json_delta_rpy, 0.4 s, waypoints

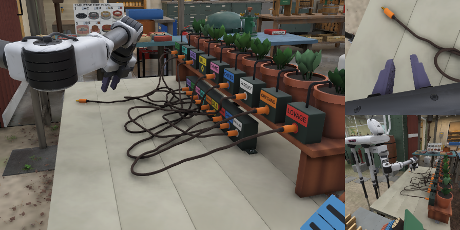R 611 132 84, -28 44 -85, 84 55 1, 27. Base. Camera 543 -944 388, 24 90 -36, 97 -26 0

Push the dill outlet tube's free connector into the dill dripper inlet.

{"arm": {"position": {"x": -44.5, "y": 78.5, "z": -18.9}, "rotation": {"roll": 0.4, "pitch": -0.1, "yaw": 28.0}}, "base": {"forward": -0.1, "left": 0.0, "turn_left": 0.0}}
